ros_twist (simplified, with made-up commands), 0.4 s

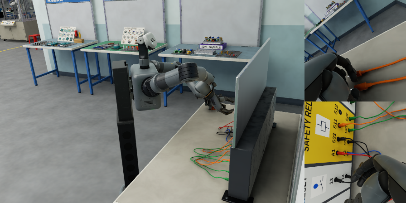R 545 -239 205, 97 5 -23, -17 -55 -82, 37, tips 17 20 124, 26 73 125, 6 74 125, -13 41 67. L 546 172 7, 2 3 -100, -29 -96 -3, 3, tips 18 -33 107, 25 -62 108, 6 -44 75, -13 -40 66. Base. Camera -92 -1742 921, 9 92 -39, 99 -12 -6

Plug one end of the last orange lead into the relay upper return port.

right_twist: {linear: {x: 0.000, y: 0.000, z: 0.000}, angular: {x: 0.00, y: 0.00, z: 0.00}}
right_gripper: {position: 0.037}
right_thumb: {thumb_x: 0.000, thumb_y: 0.000, thumb_z: 0.000}
right_index: {index_x: 0.000, index_y: 0.000, index_z: 0.000}
right_middle: {middle_x: 0.000, middle_y: 0.000, middle_z: 0.000}
right_ring: {ring_x: 0.000, ring_y: 0.000, ring_z: 0.000}
left_twist: {linear: {x: 0.000, y: 0.000, z: 0.000}, angular: {x: 0.00, y: 0.00, z: 0.00}}
left_gripper: {position: 0.000}
left_thumb: {thumb_x: 0.000, thumb_y: -0.008, thumb_z: 0.001}
left_index: {index_x: -0.001, index_y: 0.009, index_z: 0.000}
left_middle: {middle_x: 0.000, middle_y: 0.000, middle_z: 0.000}
left_ring: {ring_x: 0.000, ring_y: 0.000, ring_z: 0.000}
cmd_vel: {linear: {x: 0.000, y: 0.000}, angular: {z: 0.000}}
